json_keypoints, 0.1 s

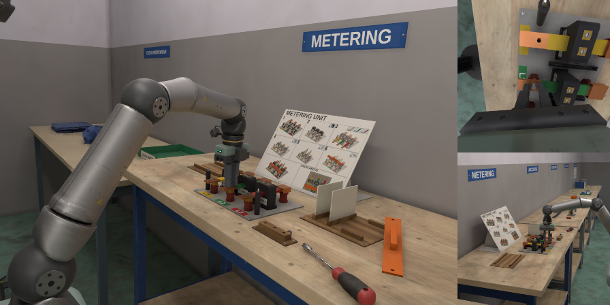R 593 157 66, 0 0 -100, 98 19 0, 18. Base. Camera -48 -696 385, 58 79 -21, 81 -59 4
{"arm": {"points": [592.4, 156.3, 185.7, 574.2, 152.9, 65.6, 611.4, 160.2, 65.8]}, "base": [0.0, 0.0, 0.000]}

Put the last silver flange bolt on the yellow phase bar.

{"arm": {"points": [591.6, 148.3, 207.0, 573.3, 146.0, 86.9, 610.6, 152.5, 87.1]}}
